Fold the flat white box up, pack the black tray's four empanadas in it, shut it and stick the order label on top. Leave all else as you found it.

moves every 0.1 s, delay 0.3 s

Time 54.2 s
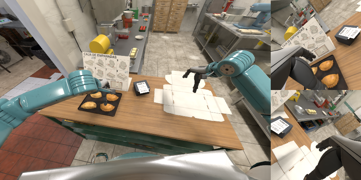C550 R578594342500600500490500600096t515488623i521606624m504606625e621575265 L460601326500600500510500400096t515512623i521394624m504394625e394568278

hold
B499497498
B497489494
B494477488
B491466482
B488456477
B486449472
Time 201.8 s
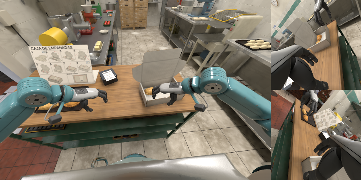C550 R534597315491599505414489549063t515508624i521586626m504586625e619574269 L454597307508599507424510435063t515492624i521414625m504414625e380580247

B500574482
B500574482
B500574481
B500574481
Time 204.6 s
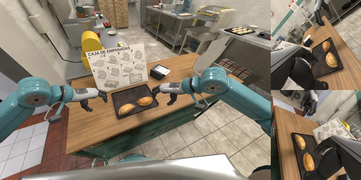C550 R534597315491599505414490549063t515508624i521586626m504586625e620574268 L454597307508599507424510436063t515492624i521414625m504414625e381580247

hold
L507502504500510501500t500504500i500496500m500496500
L516505508500520502500
L523507513501529503500
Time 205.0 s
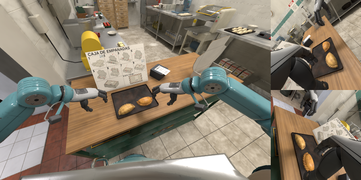C550 R534597315491599505414490549063t515508624i521586626m504586625e619574269 L454597307508599507424510435063t515492624i521414625m504414625e380580247

L526508515501535504500
L528508515501538504500
L528508515501538504500
L528508516501537504500
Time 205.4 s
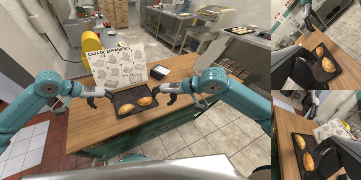C550 R534597315491599505414490549063t515508624i521586626m504586625e619574269 L462600312506600504405507469070t515495624i521411625m504411625e388581260

L528508516501537504500
L528509515501538504500
L528509515502538504500
L528509515502537504500
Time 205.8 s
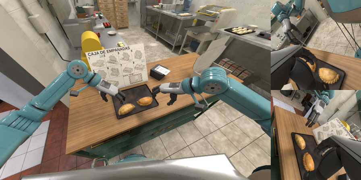C550 R534597315491599505414490549063t515508624i521586626m504586625e619574269 L474604318502600503403501524070t515496624i521411625m504411625e405579278

L528508514501536504500e551472529
L524507512501532504500e545467524
L518506511502525503500e537470517
L509504507501514502500e522482508
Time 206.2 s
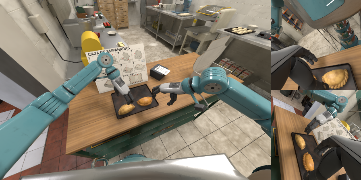C550 R534597315491599505414490549063t515508624i521586626m504586625e619574269 L486607324498600504431496572070t515496624i521411625m504411625e426571292

hold
L500500500
hold
hold
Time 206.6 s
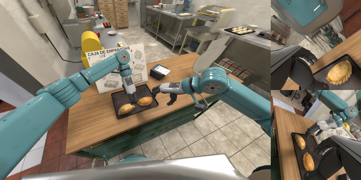C550 R534597315491599505414490549063t515508624i521586626m504586625e619574269 L491609328496600505450493586070t515496624i521411625m504411625e437562297

hold
L494511498e491501499
L488523495e484506496
L484532493e482514493
L484536492e484518491
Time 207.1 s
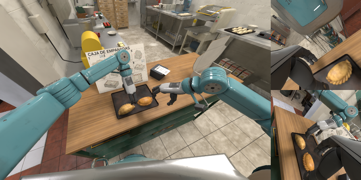C550 R534597315491599505414490549063t515508624i521586626m504586625e619574269 L491609328496600506449493586070t515496624i521411625m504411625e435562297

L489534494e491516492
L495529497
L499524500
L500519500
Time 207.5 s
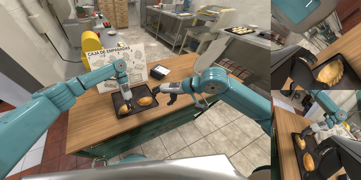C550 R534597315491599505414490549063t515508624i521586626m504586625e619574269 L484623324496600506449493586070t515496624i521411625m504411625e430568294

L500516500
L500513500
L500508500
hold
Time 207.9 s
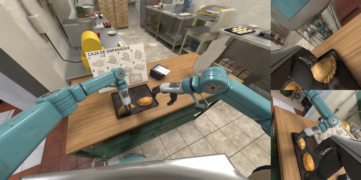C550 R534597315491599505414490549063t515508624i521586626m504586625e619574269 L484633324496600505449493586070t515496624i521411625m504411625e432572292

hold
Rt500495500i500505500m500504500 Lt500492500i500505500m500506500
Lt500487500i500511500m500511500
Lt500486500i500512500m500512500
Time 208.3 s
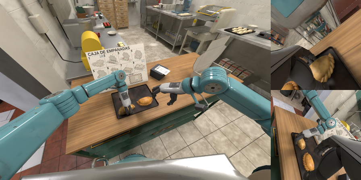C550 R534597315491599505414490549063t515508624i521586626m504586625e619574269 L484635324496600505449494586070t515496624i521411625m504411625e433573292

Ri500501500 L500501501t500488500i500512500m500512500
Lt500501500i500504500m501500500
L499501501t500497500i499501500m500500499
Lt500492499i499502499m500500499
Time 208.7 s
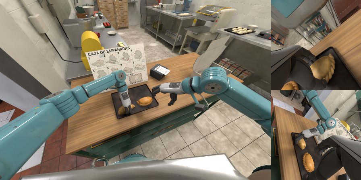C550 R534597315491599505414490549072t515503624i521590626m504590625e619574269 L484635324496600505449494586051t515486624i522419626m504420625e433573292

hold
Lt501491499i500505500m500504500
Li500506500
Lm500505500
Li500506499
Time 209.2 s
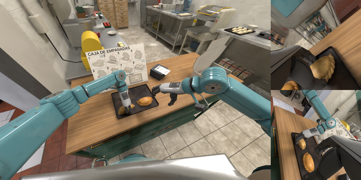C550 R534597315491599505414490549072t515503624i521590626m504590625e619574269 L484635324496600506449493586050t515484624i521419625m504420625e433573292

Lt500492499
hold
hold
L500501500
hold
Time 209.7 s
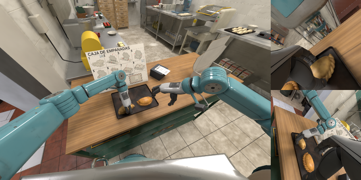C550 R534597315491599505414490549072t515503624i521590626m504590625e619574269 L484635324496600506449493586047t515483624i521421625m504421625e433573292

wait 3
Lt500492499i500505500m500504499
hold
L500499500
hold
L500498501
hold
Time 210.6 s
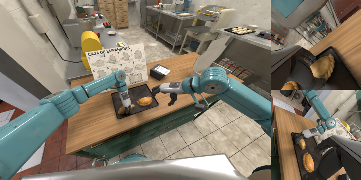C550 R534597315491599505414490549072t515503624i521590626m504590625e619574269 L484635324496600505449493586045t515482624i521422625m504422625e433573292

L500497500
hold
L500498500
L500498500
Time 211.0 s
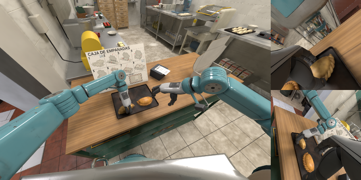C550 R534597315491599505414490549072t515503624i521590626m504590625e619574269 L484634324496600506449493586045t515482624i521422625m504423625e432572292

L500497500
hold
L500498500
L500498500
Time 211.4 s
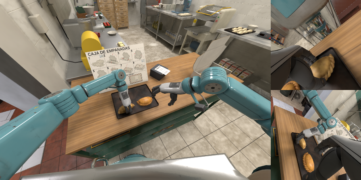C550 R534597315491599505414490549072t515503624i521590626m504590625e619574269 L484634324496600506449493586044t515482624i521422625m504423625e432572292

L500496500
L500495500
R498502505499504499500 L500491500
R496506513498510498500 L500484500
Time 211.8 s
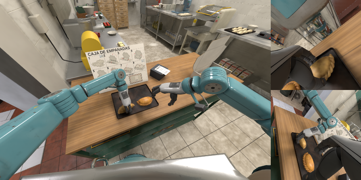C550 R534597315491599505414490549072t515503624i521590626m504590625e619574269 L484633324496600506449493586044t515482624i521423625m504423625e432572292

R492510524497518497500 L500476500
R489514534495526496500 L500468500
R487517539495530495500 L498463499e490483505
R487518541495531495500 L495461498
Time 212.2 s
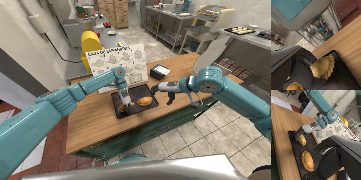C550 R532600320494600503421493561072t515503624i521590626m504590625e614577273 L484626324496600506449493586044t515482624i521423625m504423625e430570293

R489516537495528496500 L491468495500492499500
R491513530496523496500 L488478493499479497500
R494508519498515497500 L484485492499470496500
R497503508 L481488490499466496500
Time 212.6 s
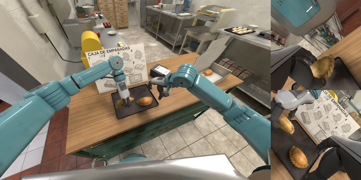C550 R527607336501600495454504589072t515503624i521590626m504590625e598584284 L482611323496600506446493584044t515482624i521423625m504423625e424564294

L479490488499464496500
L478491487499464496500e450503468
L478492487499464495500e453500465
L478492487499464495500e457498462
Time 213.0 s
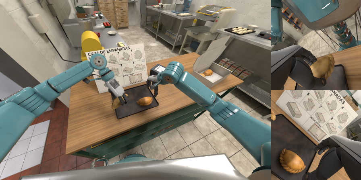C550 R526609341502600493466507594072t515503624i521590626m504590625e592585287 L474606319499600504413497549044t515482624i521423625m504423625e404567285

L477491487499464496500
L477491487498464496500
L478492487498464495500
L478492487499464495500
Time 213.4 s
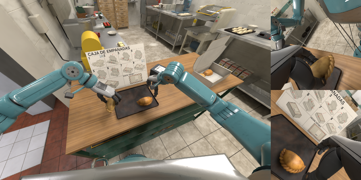C550 R526609341502600494466507594072t515503624i521590626m504590625e592585287 L465602314503600505400503498044t515481624i521423625m504423625e385566269

L480492487499468496500
L483493489499473497500
L489496493499481498500
L495498498
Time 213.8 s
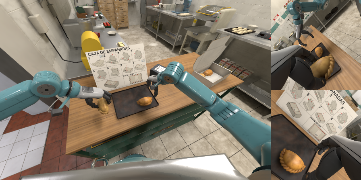C550 R526609341502600494466507594072t515503624i521590626m504590625e592585287 L456598308507600506414509449044t515482624i521423625m504423625e374561252

hold
hold
hold
R494511499m500501500
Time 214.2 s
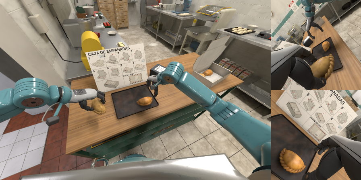C550 R526609341502600494466507594072t515503624i521590626m504590625e592585287 L453597306508599507424511436044t515482624i521423625m504423625e371559247

R487523497
R482533495
R482536495
R488534496
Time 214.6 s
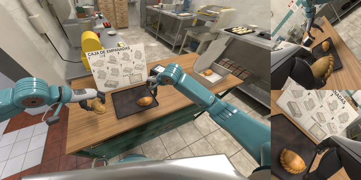C550 R523614340503600493466507594072t515503624i521590626m504591625e590587286 L453597306508599507424510436044t515482624i521423625m504423625e371559247

R495529498
R499523499
R500519499
R501516500
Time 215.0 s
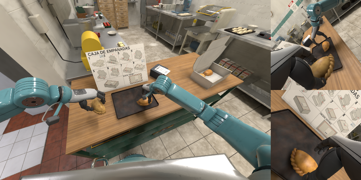C550 R518627339503600493466507594072t515503624i521590626m504591625e587593283 L453597306508599507424510436044t515482624i521423625m504423625e371559247

R501514500
R500508500
R500503500
Ri500501500
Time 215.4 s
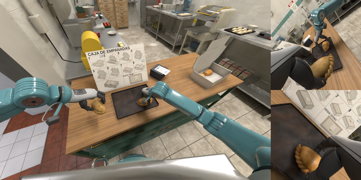C550 R518635339502600493466507594072t515503624i521590626m504591625e587595280 L453597306508599507424510436044t515482624i521423625m504423625e371559247

hold
Rt500503500i500498500m500497501
R500501500t500509500i500493500m500491500
Rt500512500i500489500m500488500
Rt500512500i500489500m500488500
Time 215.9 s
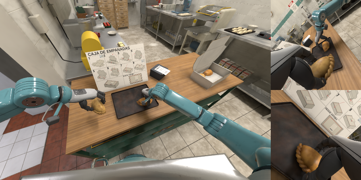C550 R518635339502600494466506594072t515503624i521590626m504590625e587595280 L453597306508599507424510436044t515482624i521423625m504423625e371559247

Rt500511500i500489500m500488500
Rt500498500m500501500
Rt500502500i500499500m500500499
Rt500507499i500498499m501500499
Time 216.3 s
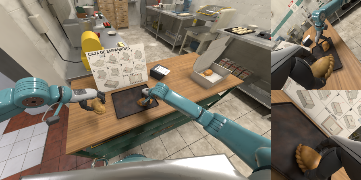C550 R518635339502600494466506594051t515513625i521580626m504579626e587595280 L453597306508599507424510436044t515482624i521423625m504423625e371559247

Rt501510499m501498499
Rt501510499i500496499m500497500
Ri500494500m500496500
Rm500495500
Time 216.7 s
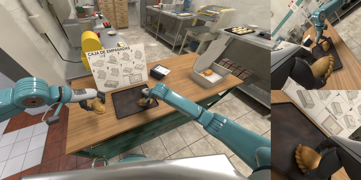C550 R518635339502600494466507594050t515514624i521580625m504579625e587595280 L453597306508599507424510436044t515482624i521423625m504423625e371559247

hold
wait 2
Rt500509499i500494499m500496499
hold
hold
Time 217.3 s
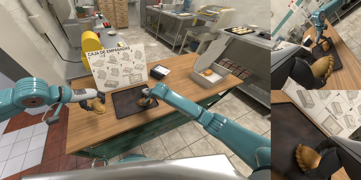C550 R518635339502600494466507594046t515516624i521578625m504577625e587595280 L453597306508599507424510436044t515482624i521423625m504423625e371559247

R500501500
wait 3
R500500500
R500499500
R500498500
hold
R500497500
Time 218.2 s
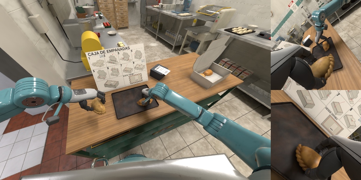C550 R518635339502600494466507594044t515517624i521577625m504576625e587595280 L453597306508599507424510436044t515482624i521423625m504423625e371559247

Rt501508499i499495500m500496500
R500497501 Lt499492499i501505500m500503500
hold
R500498500
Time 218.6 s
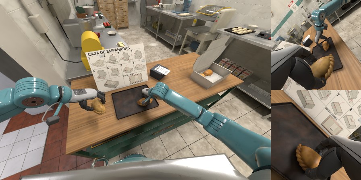C550 R518634339502600493466507594044t515517624i521576625m504576625e587595280 L453597306508599507424510436044t515482624i521423625m504423625e371559247

R500498500
R500497500
hold
R500498500t500509499
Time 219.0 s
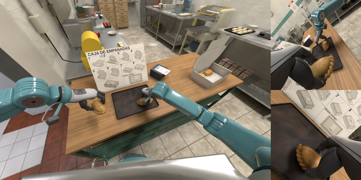C550 R518634339502600493466507594043t516517624i521576626m504575625e587595280 L453597306508599507424510436043t514481624i522423626m504423625e371559247

R500496500 Lt502492499i499505499m500504499
R500493500
R500487499
R500480499
